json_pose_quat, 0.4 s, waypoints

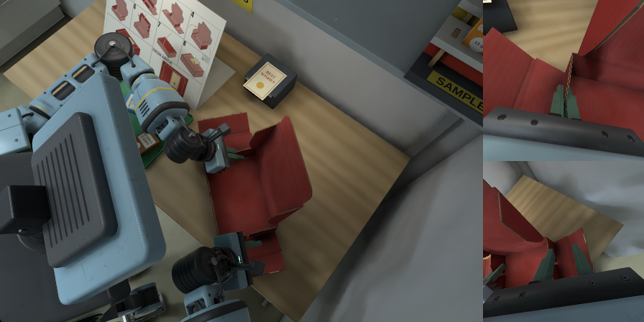R 480 -195 139, 64 -4 -77, -23 -96 -14, 34. L 567 85 23, 68 -15 -71, -22 -98 0, 3. Base. Camera 379 -268 1003, 18 32 -93, 90 -43 3
{"right": {"position": [0.480, -0.195, 0.139], "rotation": [0.028, -0.930, 0.133, -0.340], "gripper": 0.034}, "left": {"position": [0.567, 0.085, 0.023], "rotation": [0.041, 0.920, -0.102, 0.375], "gripper": 0.003}, "base": [0.000, 0.000, 0.000]}

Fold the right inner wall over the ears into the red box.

{"right": {"position": [0.473, -0.275, 0.094], "rotation": [0.128, -0.939, 0.158, -0.278]}, "left": {"position": [0.567, 0.085, 0.014], "rotation": [0.044, 0.919, -0.107, 0.376], "gripper": 0.000}}
